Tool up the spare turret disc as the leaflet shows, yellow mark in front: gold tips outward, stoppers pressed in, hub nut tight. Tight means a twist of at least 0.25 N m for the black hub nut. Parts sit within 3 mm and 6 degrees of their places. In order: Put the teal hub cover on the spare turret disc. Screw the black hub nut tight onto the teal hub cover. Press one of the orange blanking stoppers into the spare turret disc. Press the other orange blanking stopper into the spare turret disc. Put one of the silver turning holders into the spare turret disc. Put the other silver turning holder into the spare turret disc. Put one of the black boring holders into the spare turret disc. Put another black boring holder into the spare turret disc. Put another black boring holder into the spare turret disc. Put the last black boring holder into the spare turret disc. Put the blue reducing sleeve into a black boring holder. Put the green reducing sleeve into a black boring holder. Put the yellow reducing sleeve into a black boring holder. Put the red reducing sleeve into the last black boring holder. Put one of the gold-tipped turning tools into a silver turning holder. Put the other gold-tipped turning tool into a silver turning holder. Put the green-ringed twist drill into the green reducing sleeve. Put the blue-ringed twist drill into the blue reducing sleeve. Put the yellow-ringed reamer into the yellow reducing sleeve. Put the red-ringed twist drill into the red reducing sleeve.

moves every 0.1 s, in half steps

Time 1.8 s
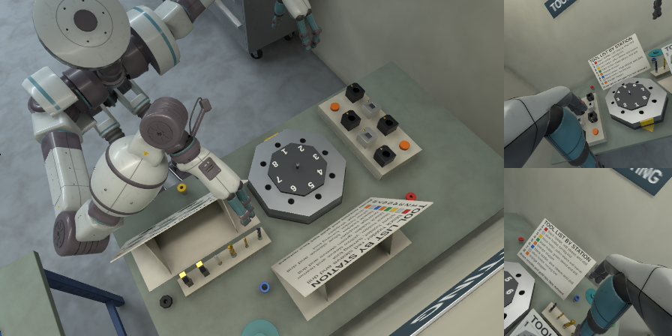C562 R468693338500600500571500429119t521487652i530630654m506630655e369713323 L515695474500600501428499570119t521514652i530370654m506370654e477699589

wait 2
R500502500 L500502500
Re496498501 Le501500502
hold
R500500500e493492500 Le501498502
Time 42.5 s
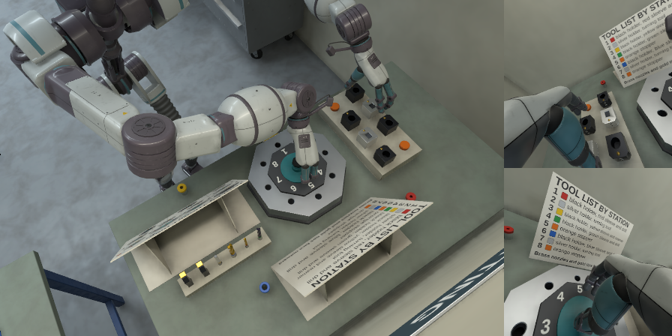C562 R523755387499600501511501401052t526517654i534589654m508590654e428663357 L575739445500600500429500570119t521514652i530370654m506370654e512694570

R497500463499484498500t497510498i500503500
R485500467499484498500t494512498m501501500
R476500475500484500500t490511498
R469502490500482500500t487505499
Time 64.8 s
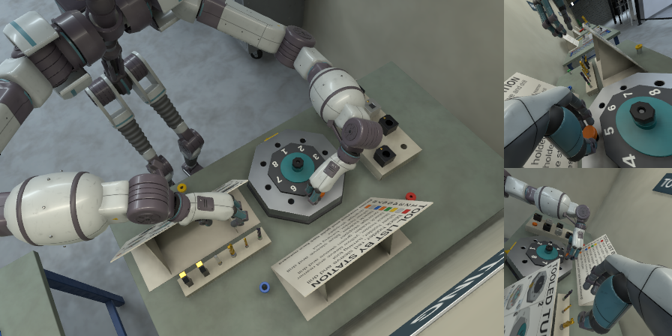C562 R461714330500600500600500509046t521525653i534591655m509591655e322649317 L533760370500600501570500572026t522466653i534420654m509419654e517722488

L498508501497502499500
L497512499
L500512500500500500500
L502518499
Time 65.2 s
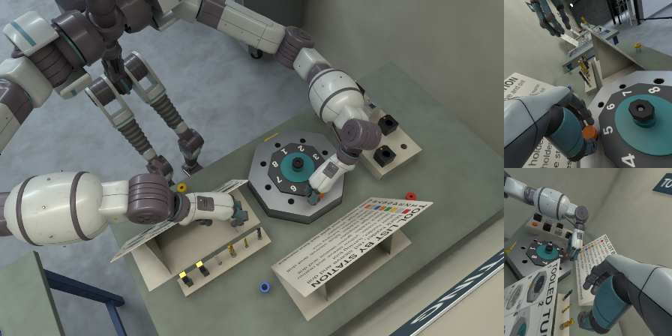C562 R461714330500600500600500509046t521525653i534591655m509591655e322649317 L532762370500600500570500571026t522466653i534420654m509419654e517723488

L500522500
L500522500
L500516500
hold
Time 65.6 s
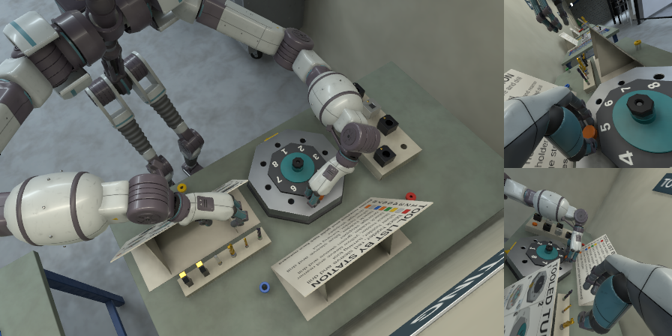C562 R461714330500600500600500509046t521525653i534591655m509591655e322649317 L533766370500600500570500571026t522466653i534420654m509419654e516725488

L500506500
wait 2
L500500500
L500494500
L500494500
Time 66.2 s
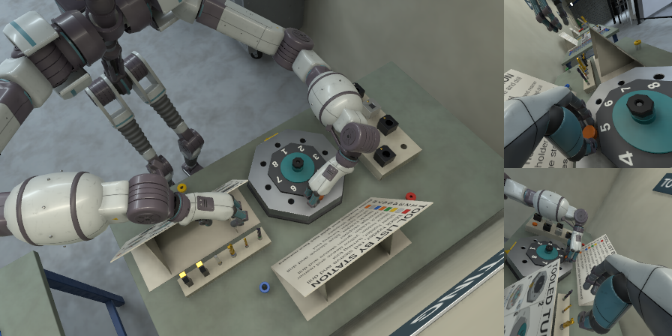C562 R461714330500600500600500509046t521525653i534591655m509591655e322649317 L532766370500600500570500571026t522466653i534420654m509419654e516725488

L500494500
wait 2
Lt500496499i500502500m500503499
Lt500501500i500499500m500501500
Lm500499500
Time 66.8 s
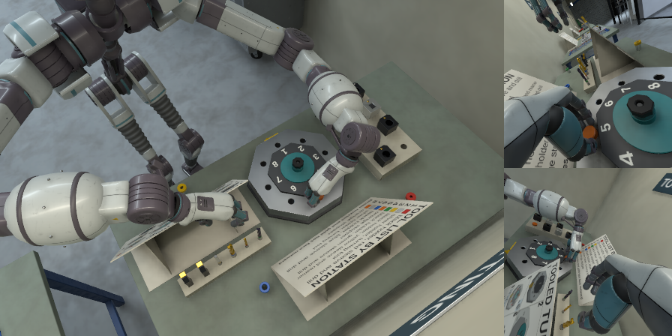C562 R461714330500600500600500509046t521525653i534591655m509591655e322649317 L533765369500600500570500571027t522466653i534419655m509419655e516724488

Lt500501500
Lt500501500i500499500m500498500
Lt500502500i500498500m500498500
Lt500505500i500494500m500494500
hold
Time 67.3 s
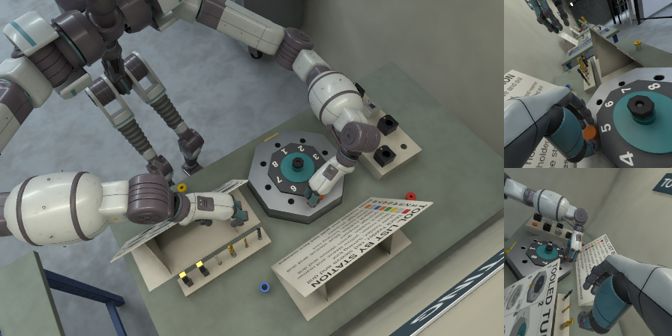C562 R461714330500600500600500509046t521525653i534591655m509591655e322649317 L533765369500600500570500571033t522469653i534416654m509415655e516724488

Li500496500
hold
L500498500
L501484502
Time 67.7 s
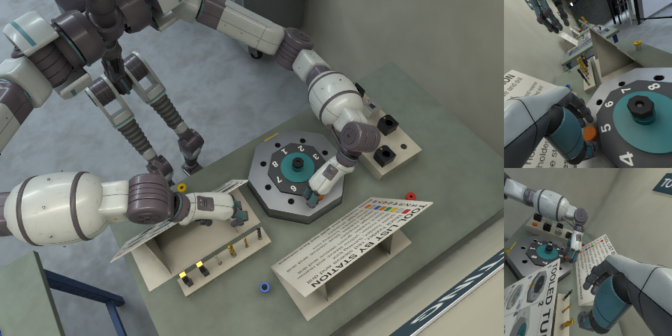C562 R461714330500600500600500509046t521525653i534591655m509591655e322649317 L532765370500600500570500571039t522472653i534412654m509412655e516724488

L502466506
L505456521500498500500
L510460539500496500500
L518476570500494500500e514490570
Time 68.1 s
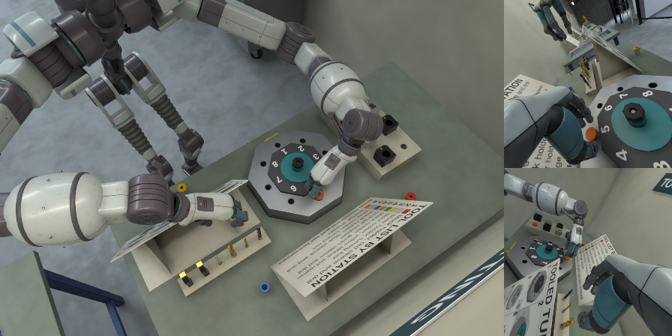C562 R461714330500600500600500509046t521525653i534591655m509591655e322649317 L534756375500600500569500573039t522472653i534412654m509412655e518722493

L524490593500492500500e512494593
L527498605501492502500e507496604
L526502608499492503500e501496605
L528500606498492501500e498492605
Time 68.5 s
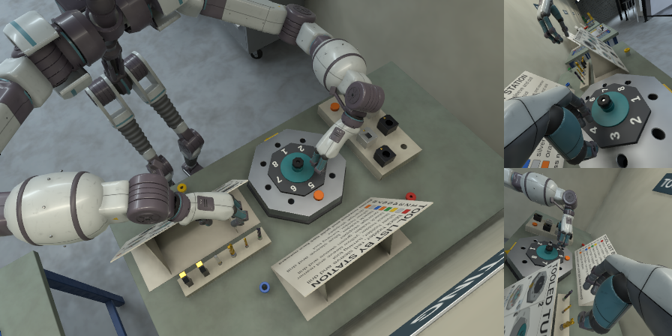C562 R461714330500600500600500509046t521525653i534591655m509591655e322649317 L540756398500600499564500577039t522472653i534412654m509412655e520721514

L526500608501492502500e495486604
L526502608501490502500
L528500606501490502500
L529500608501492502500
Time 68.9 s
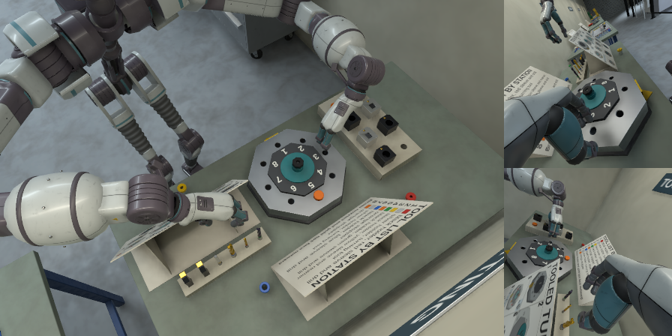C562 R461714330500600500600500509046t521525653i534591655m509591655e322649317 L546756421500600499558500581039t522472653i534412654m509412655e518717537

L528500609501492502500
L526502608501492502500
L528500606502492499500e479454591
L527500605502492499500e477448588
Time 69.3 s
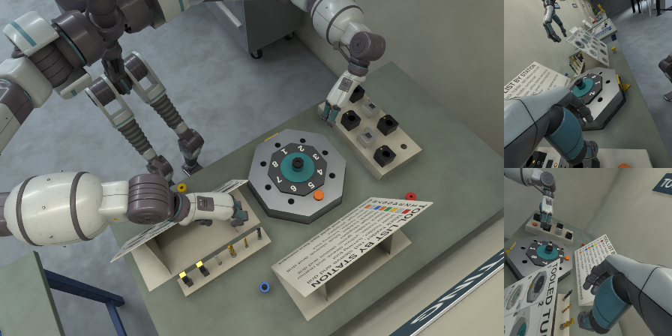C562 R461714330500600500600500509046t521525653i534591655m509591655e322649317 L552756444501600500553500585039t522472653i534412654m509412655e514710557

L525502601501492502500e476448579
L521516585501492502500
L517528561
L509536535500498500500
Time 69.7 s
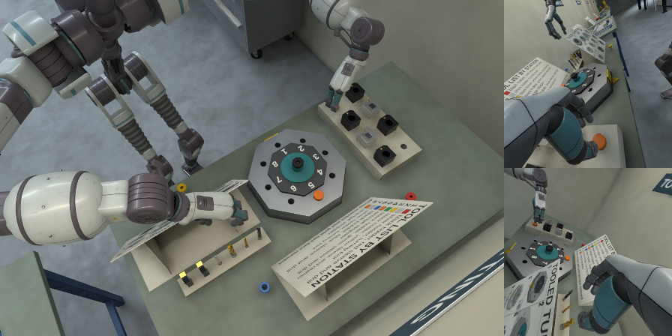C562 R461714330500600500600500509046t521525653i534591655m509591655e322649317 L556760460500600500550500587039t522472653i534412654m509412655e509701571

L506534516500498500500
L501520502
L499508498
hold
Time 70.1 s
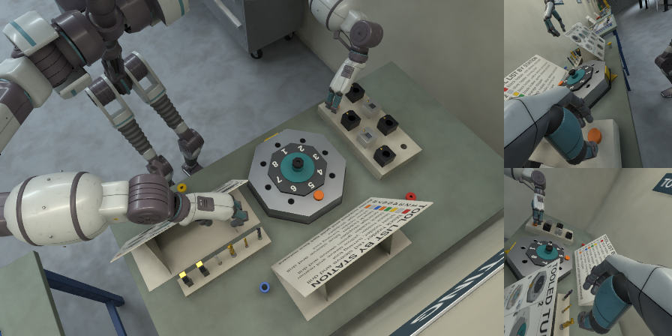C562 R461714330500600500600500509046t521525653i534591655m509591655e322649317 L556763461500600500549500587039t522472653i534412654m509412655e508701572

hold
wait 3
L498512501501500502500
L497524502
L498528501501502502500
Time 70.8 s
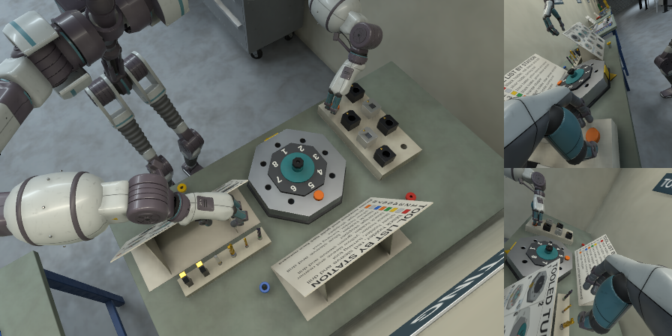C562 R461714330500600500600500509046t521525653i534591655m509591655e322649317 L555766461499600500549500587039t522472653i534412654m509412655e508702572

L500520500
L500510500
hold
hold
Lt500498500i500501500m500502500
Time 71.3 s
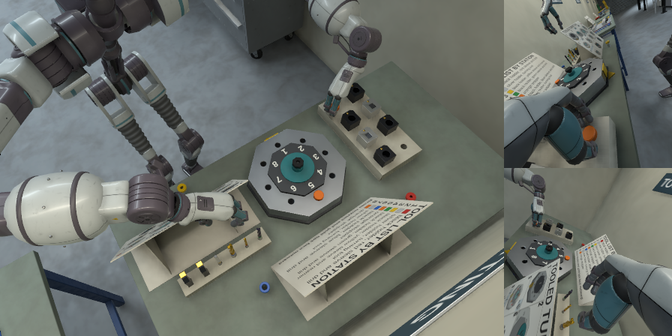C562 R461714330500600500600500509046t521525653i534591655m509591655e322649317 L555768461499600500550500587039t522472653i534412654m509412655e508704571

L500502500500498500500t500495500i500504500m500505500
Lm500505500
L500500500500500500500t500496500i500504500m500506500
Lt500497500i500504500m500506500
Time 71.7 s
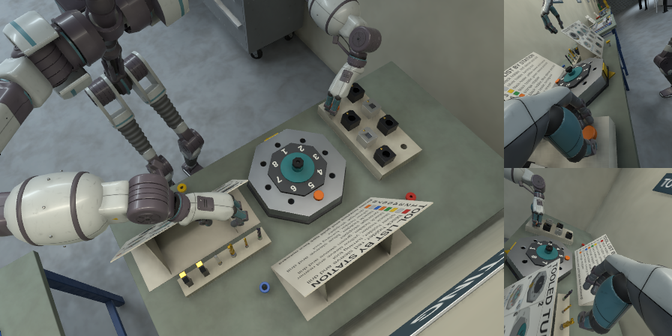C562 R461714330500600500600500509046t521525653i534591655m509591655e322649317 L555769461499600501549500587030t522467653i534416654m509417655e508703571

Lt500501500i500504500m500502499
Li500504500m500500499
Li500504500
Li500504500
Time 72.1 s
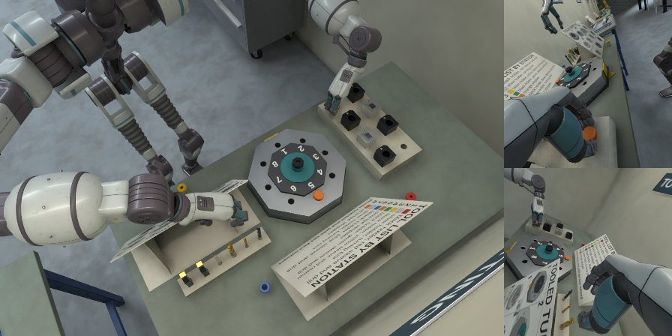C562 R461714330500600500600500509046t521525653i534591655m509591655e322649317 L555768461499600501549500587029t522469653i534421655m509418654e508703571

Lt500498500i499500500m500501500
Lt500495499i499500499m500502499
hold
Lt500495499i500502499
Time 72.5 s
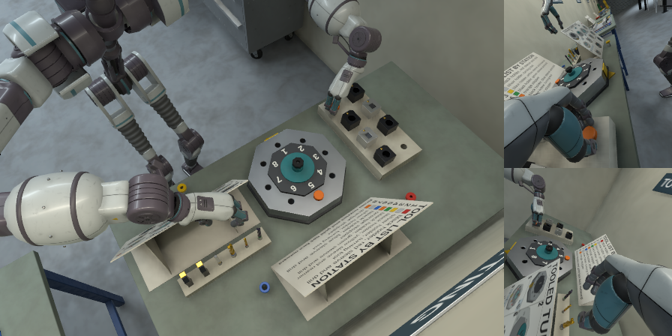C562 R461714330500600500600500509046t521525653i534591655m509591655e322649317 L555768461499600501549500587027t522467653i534421654m509419654e508703571

Lt500495499i500503500m500503500
Lt500494499i500504500
hold
hold
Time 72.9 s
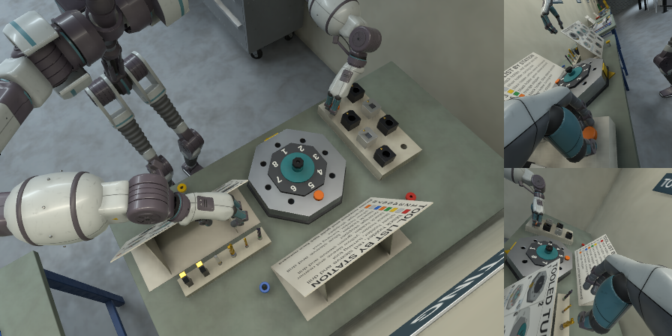C562 R461714330500600500600500509046t521525653i534591655m509591655e322649317 L555768461499600500549500587026t522467653i534422655m509419654e508703571

L500486500t500493499m499503499
L500468500i499503499
L496450498
L489444491
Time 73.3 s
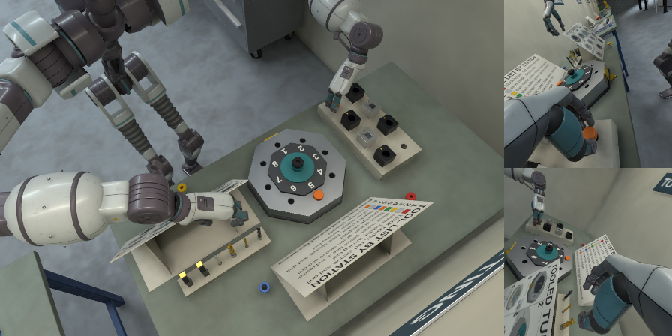C562 R461714330500600500600500509046t521525653i534591655m509591655e322649317 L555763461499600501549500587026t521466653i534422655m509419654e508701572

L474452476
L458470463
L439484449e504502492
L429492437e505510487
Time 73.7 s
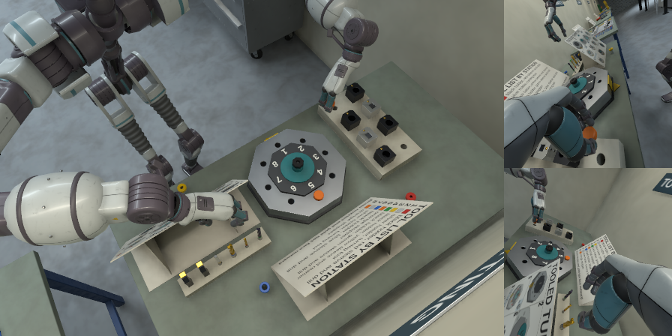C562 R461714330500600500600500509046t521525653i534591655m509591655e322649317 L547755454499600501549500587026t521466653i534422655m509419654e509701571

L423496431e507520478
L421498433m500504499
L423496432i500504499
L423496431
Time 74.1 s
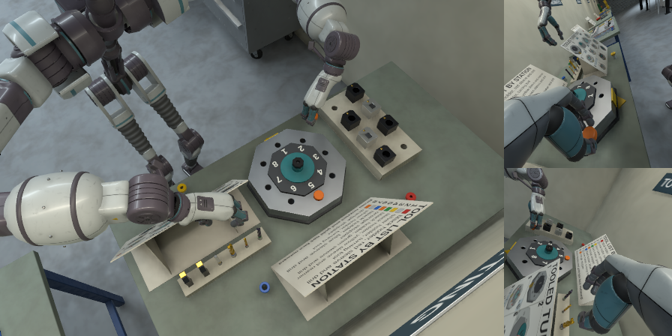C562 R461714330500600500600500509046t521525653i534591655m509591655e322649317 L530754439499600501549499587026t521466653i534422655m509420655e511706565

L423496431
L424496433
L422496434
L421496433e512530446
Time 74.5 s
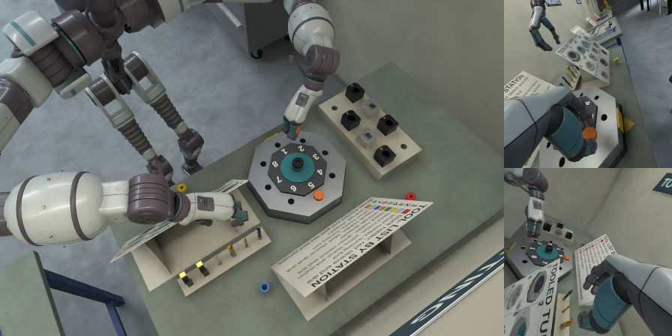C562 R461714330500600500600500509046t521525653i534591655m509591655e322649317 L513754425499600501549499587025t521467653i534422654m509420655e513714555

L421496433
L423496431
L425498435
L430500439
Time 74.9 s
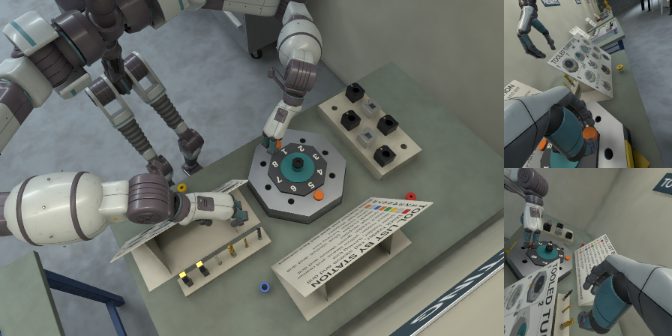C562 R461714330500600500600500509046t521525653i534591655m509591655e322649317 L497753410499600501549500587025t521467653i534422654m509420655e515721540

L443512451
L459524465
L478534481
L490532492
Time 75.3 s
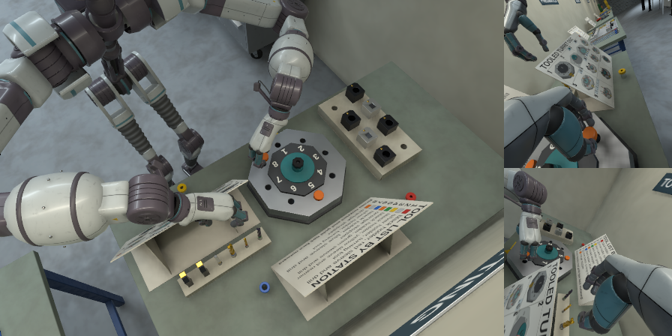C562 R461714330500600500600500509046t521525653i534591655m509591655e322649317 L487757402499600501549500587025t521467653i534422654m509420655e514727532

L499518498
hold
hold
hold
hold
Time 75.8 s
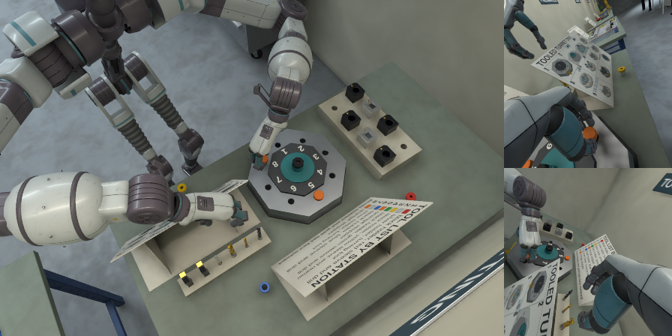C562 R461714330500600500600500509046t521525653i534591655m509591655e322649317 L487760402499600500549500587025t521467653i534422654m509420655e514728532

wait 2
L499502498499500498500
L498504497
hold
L499502498
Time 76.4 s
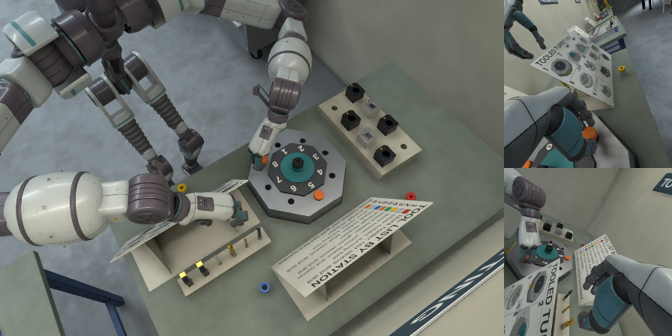C562 R461714330500600500600500509046t521525653i534591655m509591655e322649317 L487760401500600500549500587025t521467653i534422654m509420655e514729532

L500506500
L500512500
L500518500
L500522500
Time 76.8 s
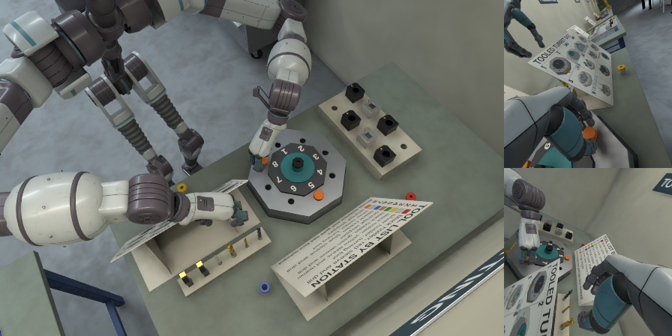C562 R461714330500600500600500509046t521525653i534591655m509591655e322649317 L487763401500600500549500587025t521467653i534422654m509420655e513730532

L500520500
L500516500
hold
L500506500
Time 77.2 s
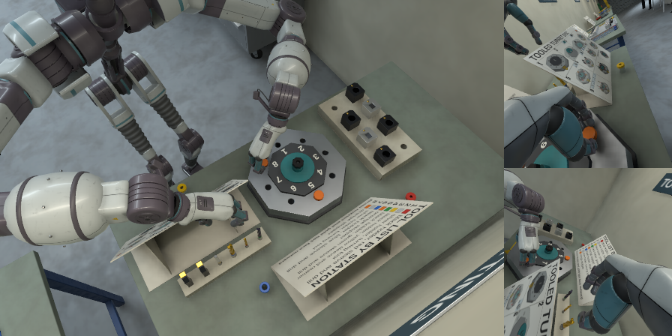C562 R461714330500600500600500509046t521525653i534591655m509591655e322649317 L487765401500600500549500587025t521467653i534422654m509420654e512731533

Lt502492498i499503499m500504498
Lt502491498i499504499m500505498
hold
L500498500
L500494500
L500494500t501492499i499503499m500504499
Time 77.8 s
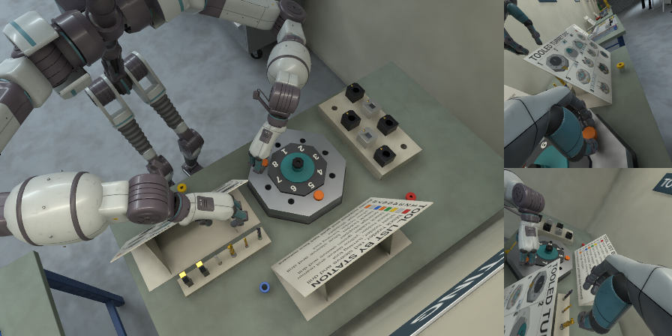C562 R461714330500600500600500509046t521525653i534591655m509591655e322649317 L487765401500600500549500587025t522466653i534422654m509420654e513731532

Lt501493499m500503499
Lm500504499
Lt501492498i499504499m500504498
Lt501496499i500502500m500503499
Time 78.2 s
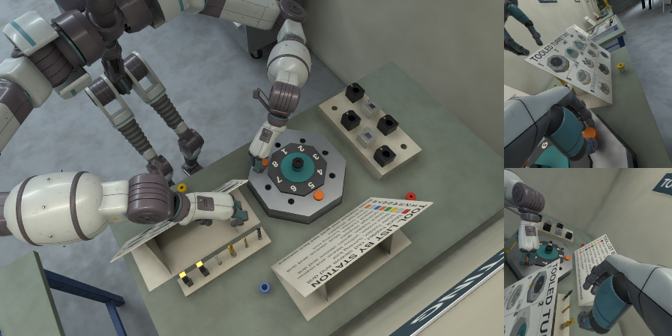C562 R461714330500600500600500509046t521525653i534591655m509591655e322649317 L487764401500600500549500587022t522465653i533424654m509421654e513730532

Lt500495499i500502500m500503499
L500500500
L500496500
L500498500i500502499m500503499
L500506500
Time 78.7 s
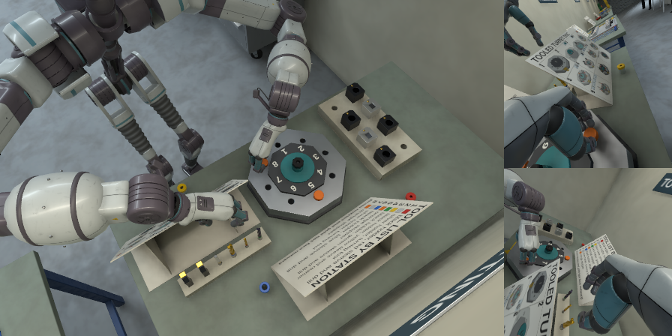C562 R461714330500600500600500509046t521525653i534591655m509591655e322649317 L487764401500600500549500587019t522463653i533425654m509421654e513730532

L500512500t500498500
L500514500
L500516500t500497499m500504499
Lt500496499
hold
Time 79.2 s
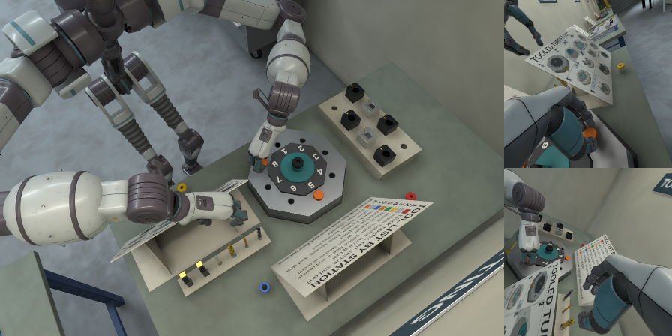C562 R461714330500600500600500509046t521525653i534591655m509591655e322649317 L487764401500600500549500587019t522463652i533426653m509422654e513730532

hold
L500512500
L500508500
L500504500
L500502500
hold
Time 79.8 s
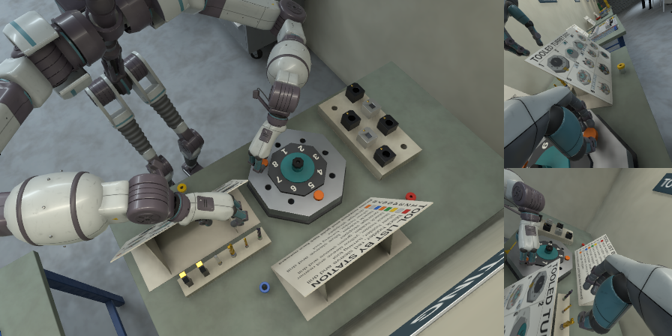C562 R461714330500600500600500509046t521525653i534591655m509591655e322649317 L487764401500600500549500587019t522463653i533426653m509422654e513730532

hold
L500500500
L500498500
L500504500
L500510500t500497500m500503499
L500514500t500498500
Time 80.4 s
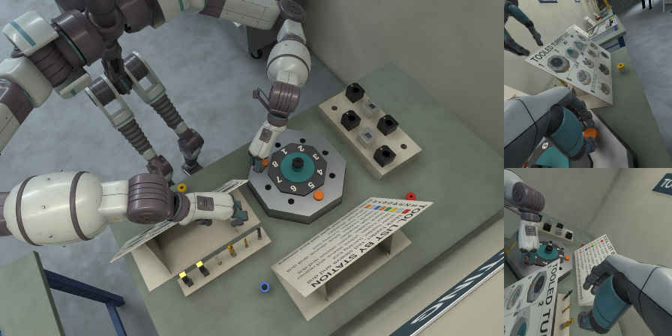C562 R461714330500600500600500509046t521525653i534591655m509591655e322649317 L487764401500600500549500587019t522463653i533426653m509422654e513730532

L500518500t500497499
Lt500496499
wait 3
L501512502
L501508502
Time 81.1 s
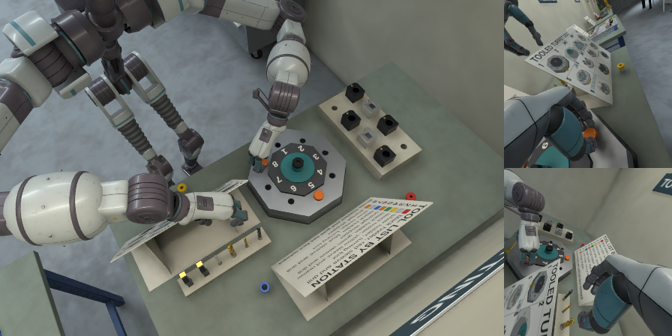C562 R461714330500600500600500509046t521525653i534591655m509591655e322649317 L487764401500600500549500587019t522463652i533426653m509422654e513730532

L500506500
L500502500
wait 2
Lt500498500m500503499
Lt500499500m500501500
Lt500501500m500499500
Li500499500
Lt500501500i500498500m500498500
Lt500502500i500498500m500498500
Lt500504500i500496500m500496500
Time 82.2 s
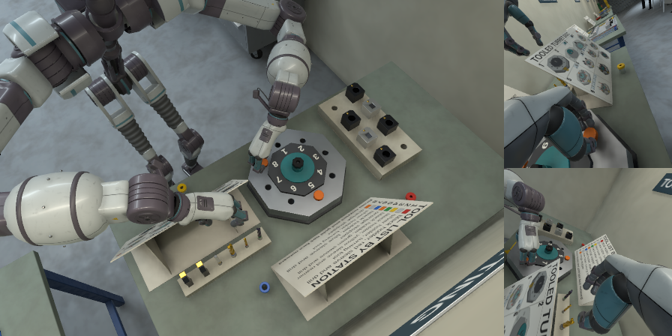C562 R461714330500600500600500509046t521525653i534591655m509591655e322649317 L487764401500600500549500587022t522464653i533424653m509420654e513730532

Lt500509500i500491500m500493500
Lt500510500i500490501m500493500
Lt500505500
Lt500500501i500496501
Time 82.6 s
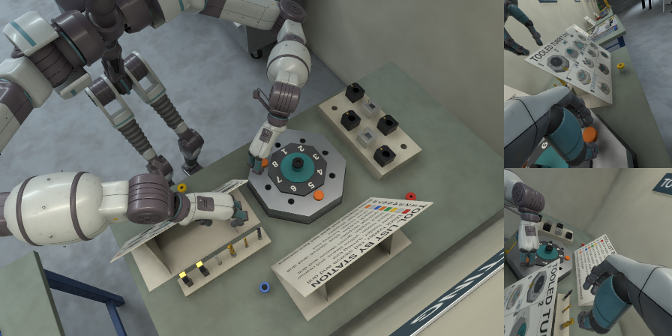C562 R461714330500600500600500509046t521525653i534591655m509591655e322649317 L487765401500600500549500587040t521474653i533414654m509412654e513730532

hold
hold
hold
hold
L500504500
